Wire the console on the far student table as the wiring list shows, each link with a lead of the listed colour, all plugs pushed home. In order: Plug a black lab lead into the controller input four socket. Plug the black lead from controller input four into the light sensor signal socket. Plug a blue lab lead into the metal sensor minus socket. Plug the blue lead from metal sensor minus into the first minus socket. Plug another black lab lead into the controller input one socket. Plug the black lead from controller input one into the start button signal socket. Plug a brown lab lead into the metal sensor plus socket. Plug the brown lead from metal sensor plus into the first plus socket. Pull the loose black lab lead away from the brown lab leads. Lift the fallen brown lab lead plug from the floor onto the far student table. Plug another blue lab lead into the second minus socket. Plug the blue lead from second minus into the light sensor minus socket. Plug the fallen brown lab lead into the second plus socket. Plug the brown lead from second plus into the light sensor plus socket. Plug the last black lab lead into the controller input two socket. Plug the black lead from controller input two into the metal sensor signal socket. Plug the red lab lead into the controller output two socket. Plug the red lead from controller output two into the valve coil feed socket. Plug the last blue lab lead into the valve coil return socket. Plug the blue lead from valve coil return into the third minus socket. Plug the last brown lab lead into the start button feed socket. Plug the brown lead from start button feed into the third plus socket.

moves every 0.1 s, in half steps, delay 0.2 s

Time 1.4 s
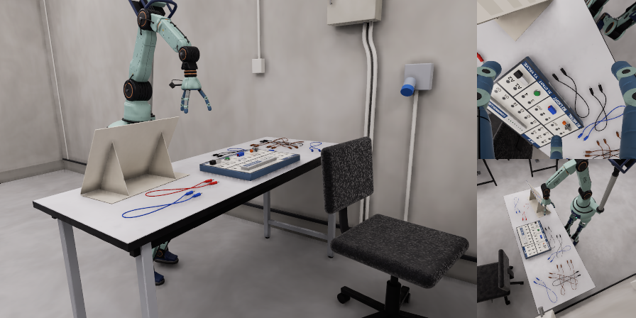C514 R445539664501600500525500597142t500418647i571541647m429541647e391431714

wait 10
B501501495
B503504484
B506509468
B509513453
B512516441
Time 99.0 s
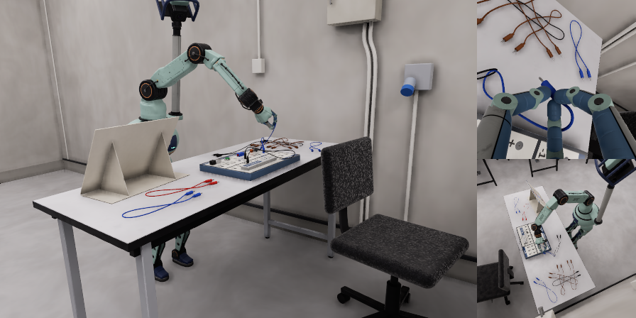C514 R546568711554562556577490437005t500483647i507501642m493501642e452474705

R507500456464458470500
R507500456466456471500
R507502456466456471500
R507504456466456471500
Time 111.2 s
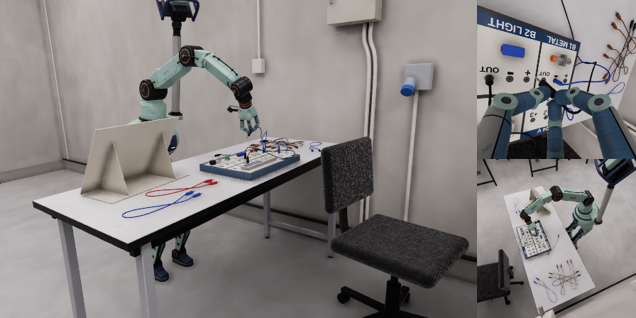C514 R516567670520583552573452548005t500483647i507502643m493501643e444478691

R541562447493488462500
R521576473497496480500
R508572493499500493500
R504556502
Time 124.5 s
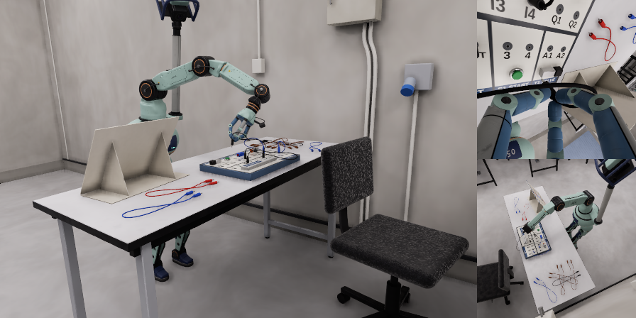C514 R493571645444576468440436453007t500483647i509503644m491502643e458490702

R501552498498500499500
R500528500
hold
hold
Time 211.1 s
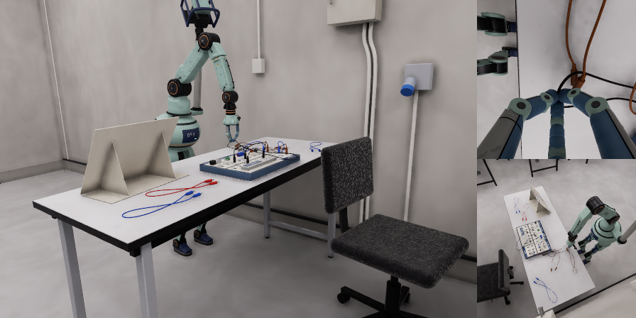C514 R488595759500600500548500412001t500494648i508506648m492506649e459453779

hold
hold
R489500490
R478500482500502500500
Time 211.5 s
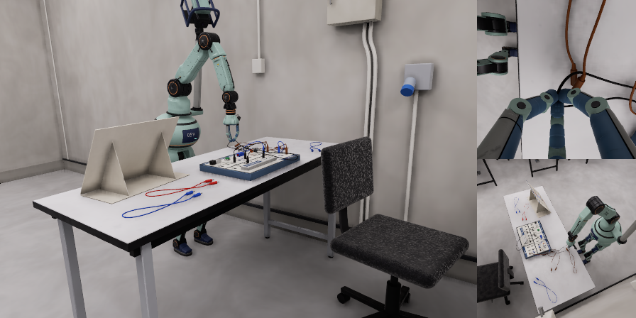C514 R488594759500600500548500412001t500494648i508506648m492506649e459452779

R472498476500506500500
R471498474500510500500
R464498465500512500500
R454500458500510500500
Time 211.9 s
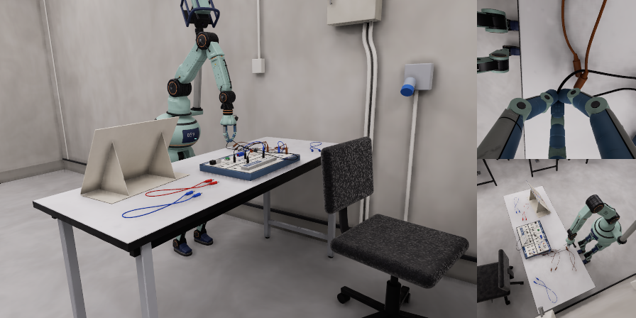C514 R483594755500600500546500411000t500494648i508506648m493506648e457452777

R448500453500510500500
R446498452500512500500
R449498451500512500500
R451500452499512502500
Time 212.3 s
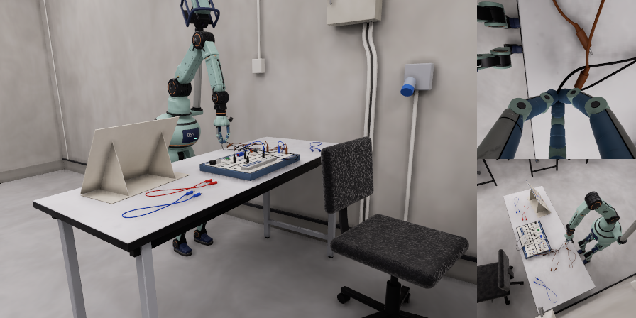C514 R473594746501600501538500408000t500495648i508505648m494506648e451451772

R450502449499512502500
R451502447499512502500
R452502446500512500500
R455502447500510500500
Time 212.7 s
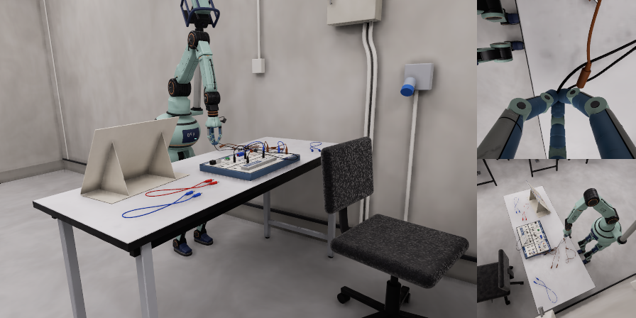C514 R462594735500600501529500404000t500495648i507505648m494505648e445452766

R454502449499510502500
R453502447499512502500
R453504447500512500500
R453504444497512501500
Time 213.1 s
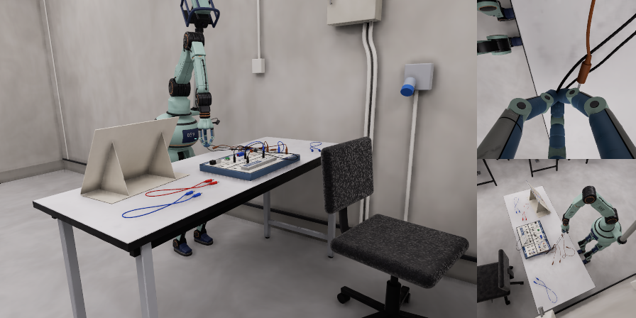C514 R452594724500600501521501402000t500495648i507504647m494505647e439454759

R452502446497512501500
R456502450500510500500
R474502471500506500500
hold
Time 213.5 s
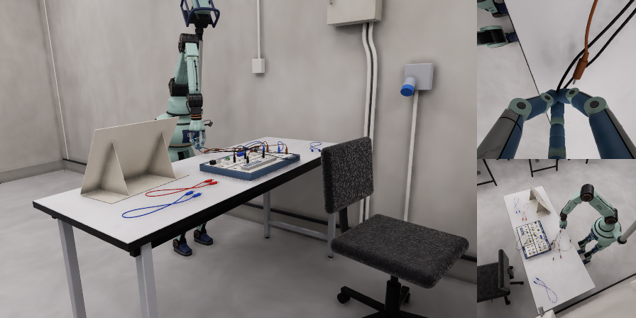C514 R441595712501600500513500401000t500495648i507504647m494505647e433456753

R500498500
hold
hold
hold
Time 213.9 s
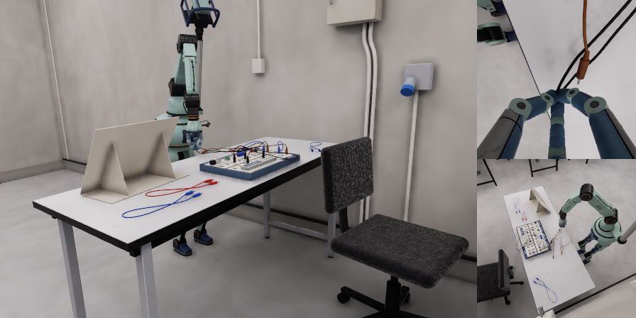C514 R439595709501600500511500401000t500495648i507504647m494505647e431457751

hold
R500500500
hold
hold
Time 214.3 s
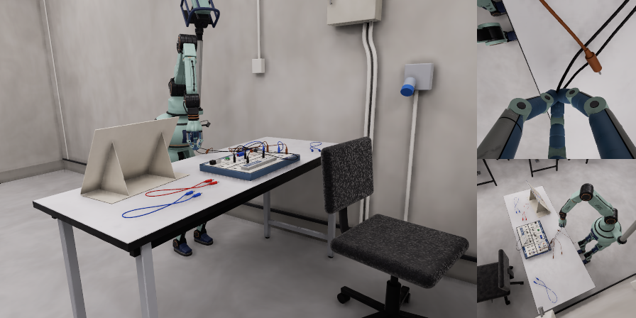C514 R439595709500600500511500401000t500495648i507504647m494505647e431457752

hold
hold
hold
hold
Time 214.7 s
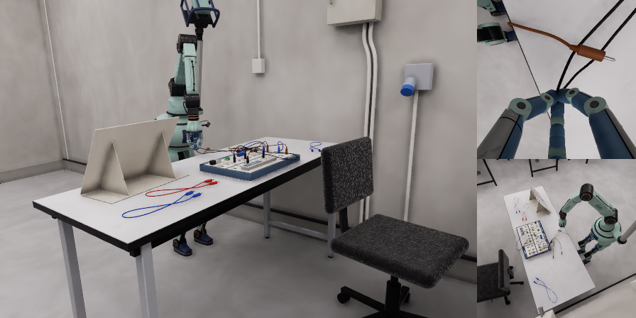C514 R439595709500600500511500401000t500495648i507504647m494505647e431457752

hold
hold
hold
hold
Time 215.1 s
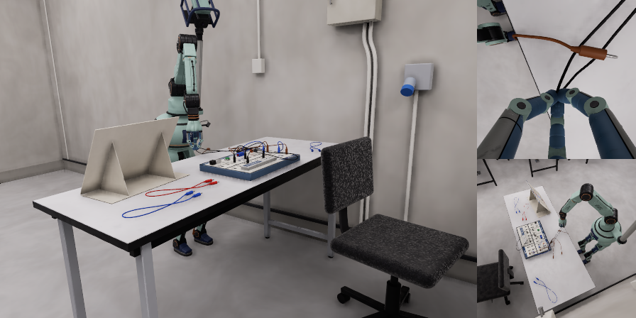C514 R439595709500600500511500401000t500495648i507504647m494505647e431457752

hold
hold
hold
hold
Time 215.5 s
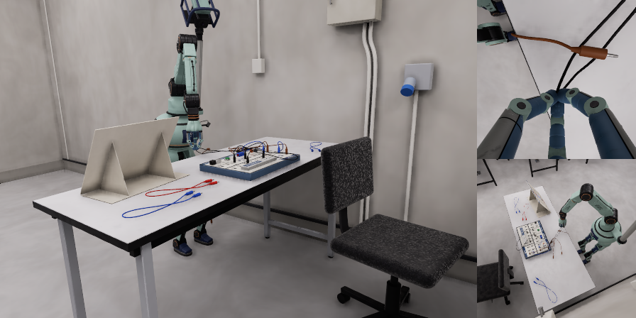C514 R439595709500600500511500401000t500495648i507504647m494505647e431457752

hold
hold
hold
hold
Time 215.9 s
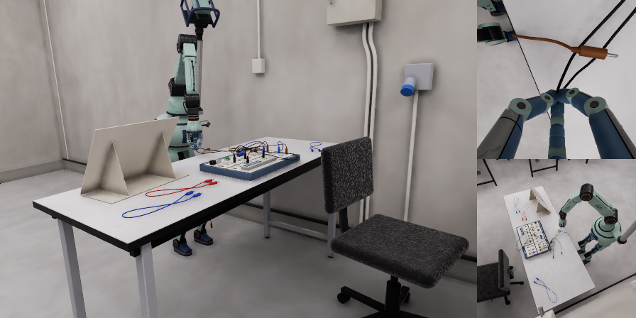C514 R439595709500600500511500401000t500495648i507504647m494505647e431457752

hold
hold
hold
hold
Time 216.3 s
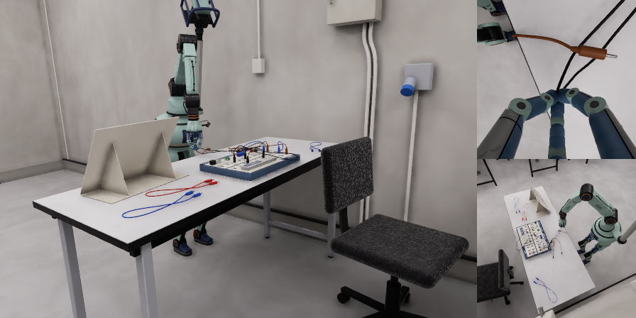C514 R439595709500600500511500401000t500495648i507504647m494505647e431457752

hold
hold
hold
hold
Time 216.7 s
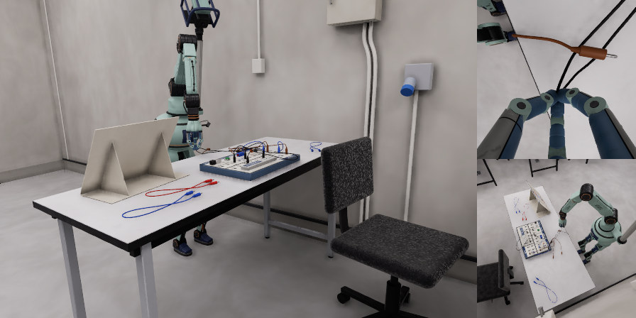C514 R439595709500600500511500401000t500495648i507504647m494505647e431457752

hold
hold
hold
hold
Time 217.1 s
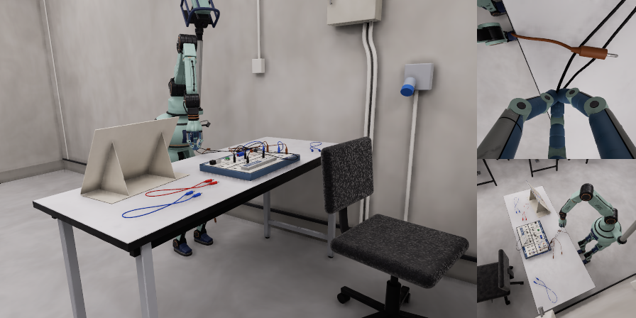C514 R439595709500600500511500401000t500495648i507504647m494505647e431457752

hold
hold
hold
hold
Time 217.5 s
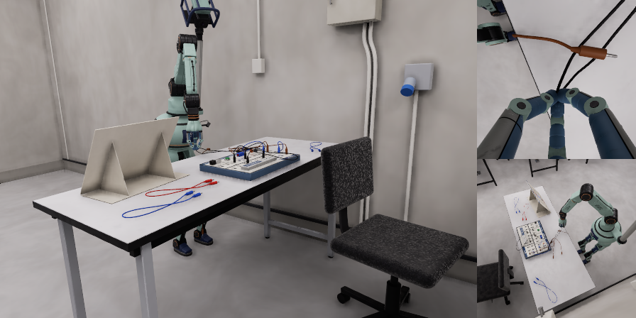C514 R439595709500600500511500401000t500495648i507504647m494505647e431457752

hold
hold
hold
hold
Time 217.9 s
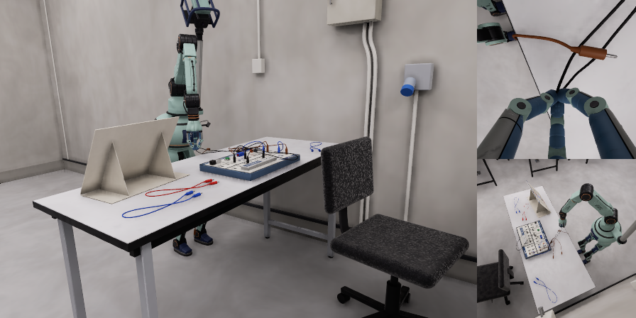C514 R439595709500600500511500401000t500495648i507504647m494505647e431457752

hold
hold
hold
hold
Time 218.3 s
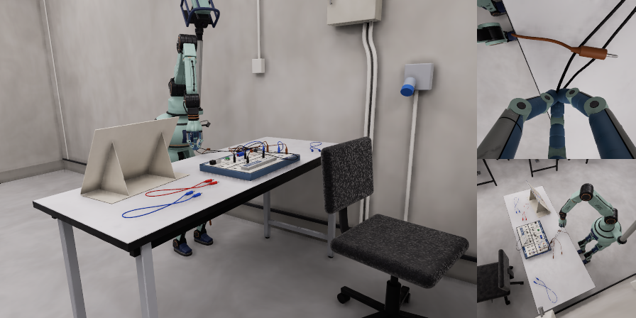C514 R439595709500600500511500401000t500495648i507504647m494505647e431457752

hold
hold
hold
hold
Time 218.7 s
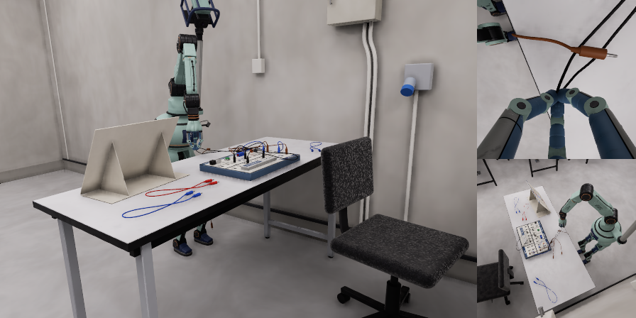C514 R439595709500600500511500401000t500495648i507504647m494505647e431457752

hold
hold
hold
hold
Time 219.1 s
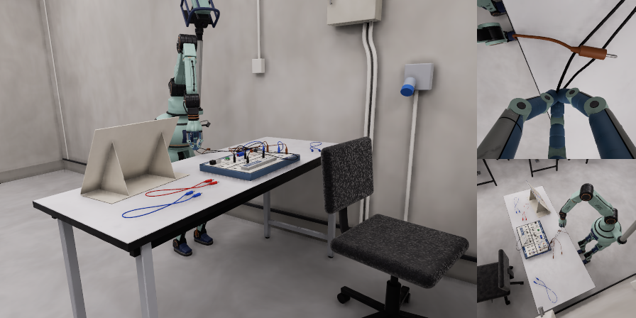C514 R439595709500600500511500401000t500495648i507504647m494505647e431457752

hold
hold
hold
hold
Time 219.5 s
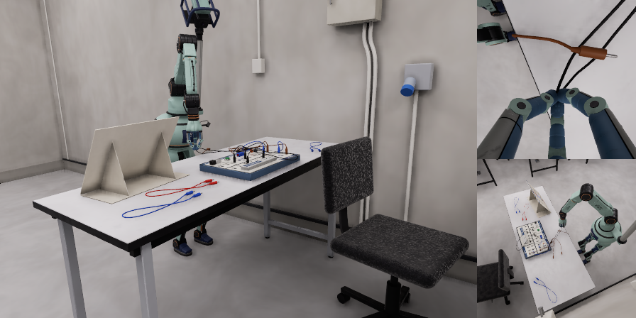C514 R439595709500600500511500401000t500495648i507504647m494505647e431457752

hold
hold
hold
hold
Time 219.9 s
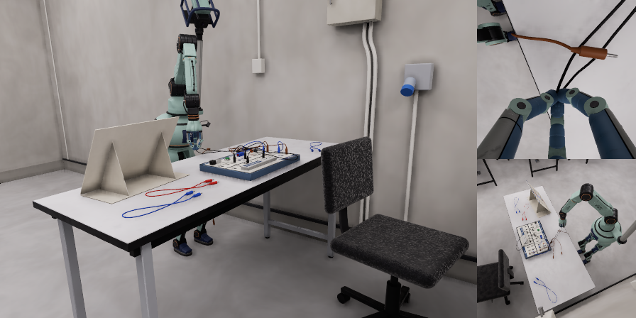C514 R439595709500600500511500401000t500495648i507504647m494505647e431457752

hold
hold
hold
hold
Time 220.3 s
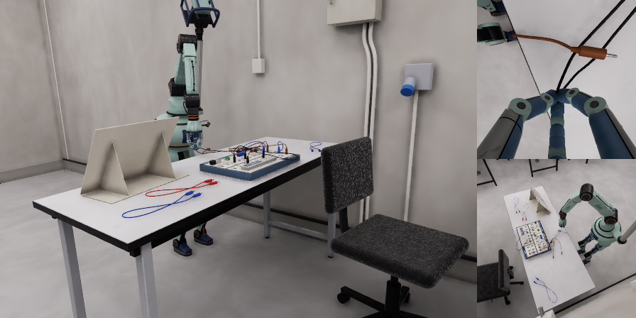C514 R439595709500600500511500401000t500495648i507504647m494505647e431457752

hold
hold
hold
hold
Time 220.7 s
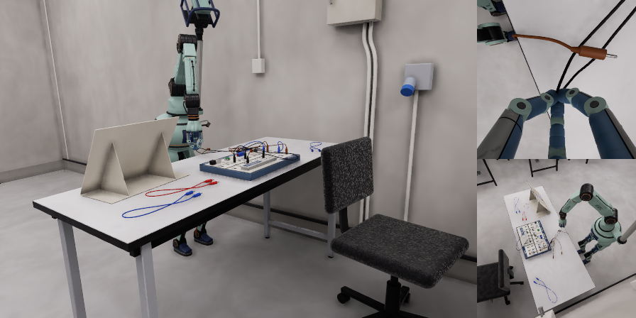C514 R439595709500600500511500401000t500495648i507504647m494505647e431457752

hold
hold
hold
hold
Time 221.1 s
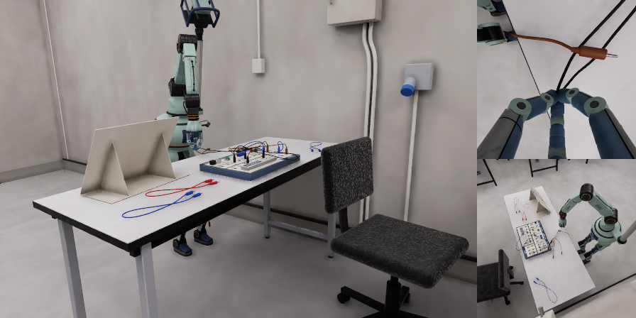C514 R439595709500600500511500401000t500495648i507504647m494505647e431457752

hold
hold
hold
hold
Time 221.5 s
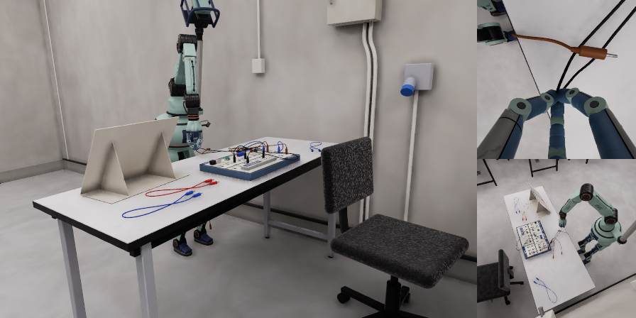C514 R439595709500600500511500401000t500495648i507504647m494505647e431457752

hold
hold
hold
hold
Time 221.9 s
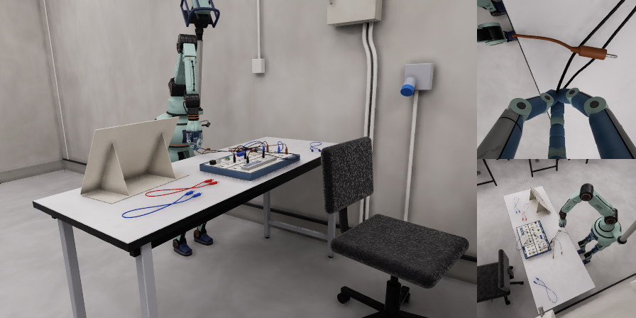C514 R439595709500600500511500401000t500495648i507504647m494505647e431457752

hold
hold
hold
hold
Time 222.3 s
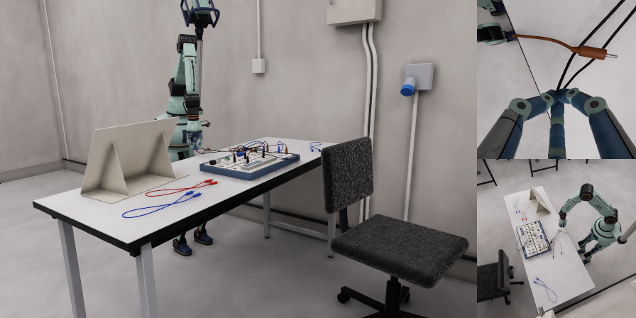C514 R439595709500600500511500401000t500495648i507504647m494505647e431457752

hold
hold
hold
hold
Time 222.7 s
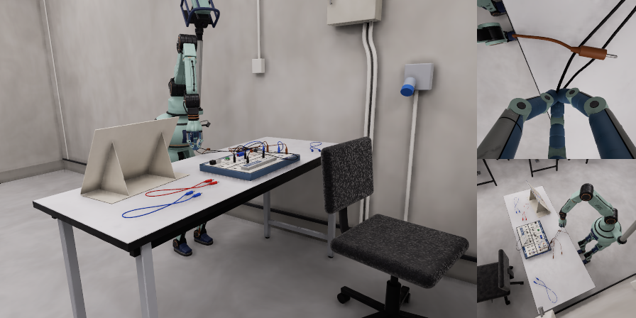C514 R439595709500600500511500401000t500495648i507504647m494505647e431457752

hold
hold
hold
hold
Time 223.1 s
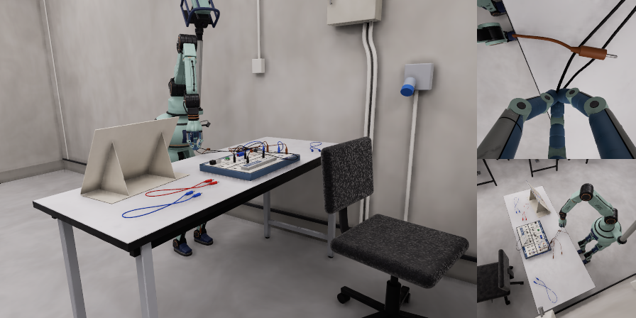C514 R439595709500600500511500401000t500495648i507504647m494505647e431457752

hold
hold
hold
hold
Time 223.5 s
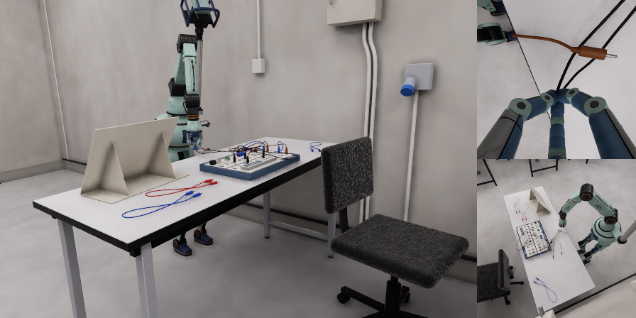C514 R439595709500600500511500401000t500495648i507504647m494505647e431457752

hold
hold
hold
hold
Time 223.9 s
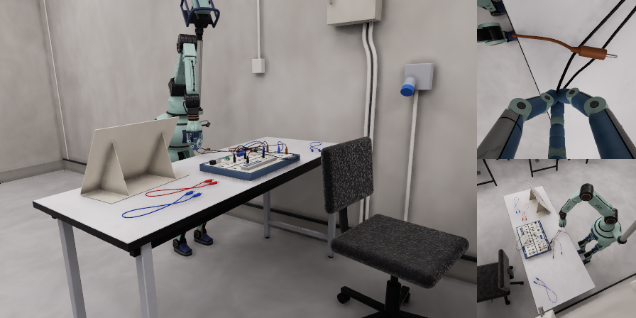C514 R439595709500600500511500401000t500495648i507504647m494505647e431457752

hold
hold
hold
hold
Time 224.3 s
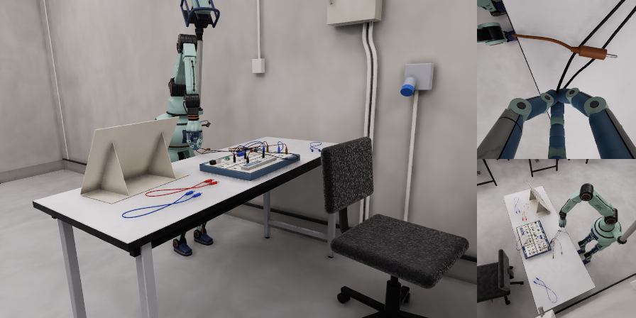C514 R439595709500600500511500401000t500495648i507504647m494505647e431457752

hold
hold
hold
hold
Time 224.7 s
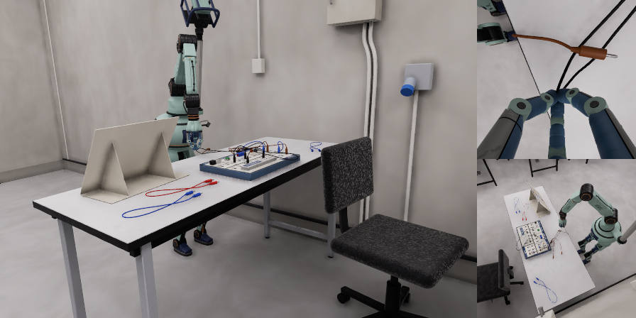C514 R439595709500600500511500401000t500495648i507504647m494505647e431457752

hold
hold
hold
hold
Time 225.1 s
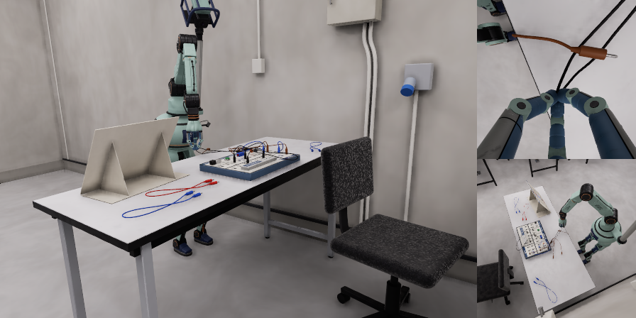C514 R439595709500600500511500401000t500495648i507504647m494505647e431457752

hold
hold
hold
hold
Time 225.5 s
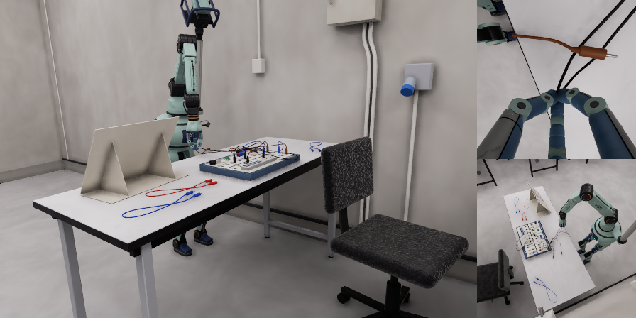C514 R439595709500600500511500401000t500495648i507504647m494505647e431457752

hold
hold
hold
hold
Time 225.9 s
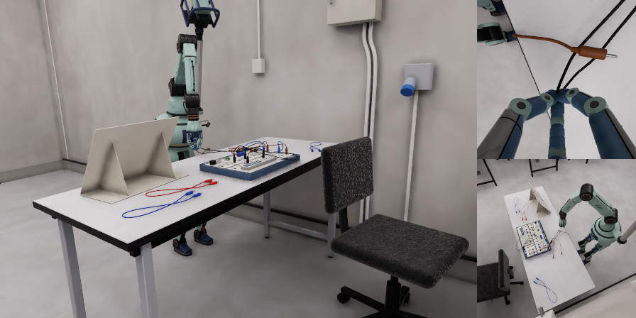C514 R439595709500600500511500401000t500495648i507504647m494505647e431457752

hold
hold
hold
hold
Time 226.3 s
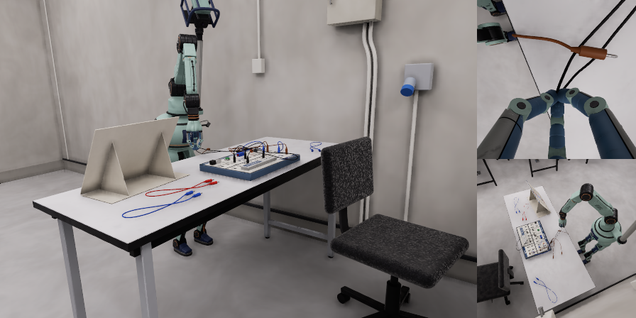C514 R439595709500600500511500401000t500495648i507504647m494505647e431457752

R501506498
R502510496
R502512496
R501510498
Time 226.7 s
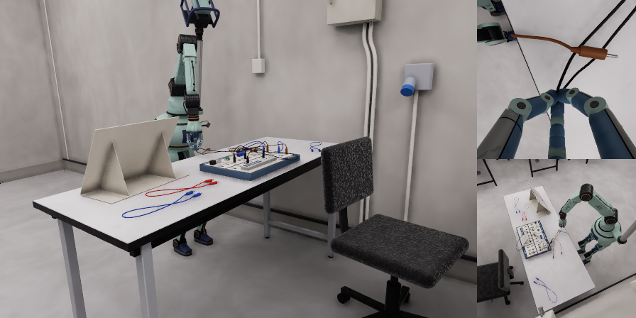C514 R439596709500600500511500401000t500495648i507504647m494505647e431458751

R501512498
R501512498
R501510498
R501510498
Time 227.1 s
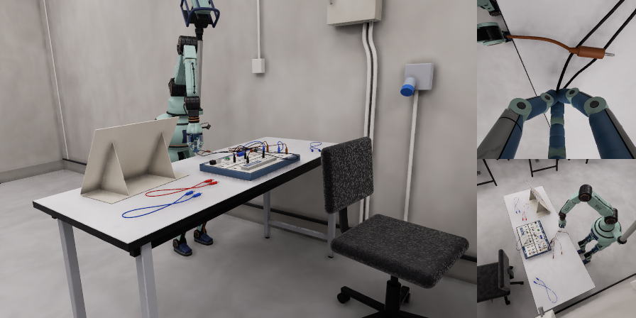C514 R439598709500600500511500401000t500495648i507504647m494505647e431460750

R501512498
R500512500
R500512500
R500510500
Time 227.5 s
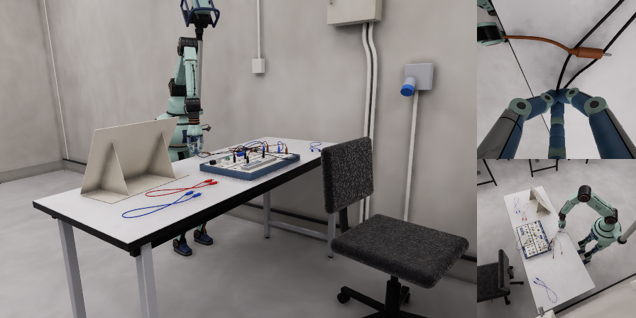C514 R440601708500600500511500401000t500495648i507504647m494505647e432462748

R501510498
R501512498
R500512500
R500510500
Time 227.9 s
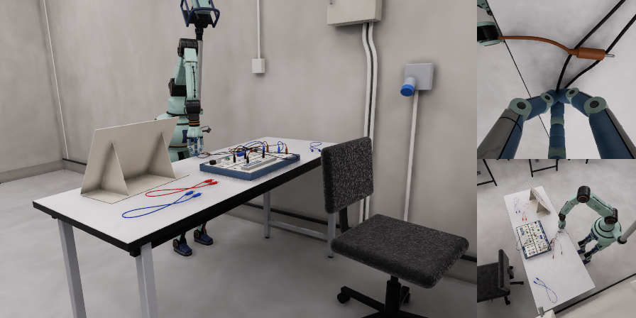C514 R440603708500600500511500401000t500495648i507504647m494505647e432463747

R500510500
R500510500
R500508500
hold
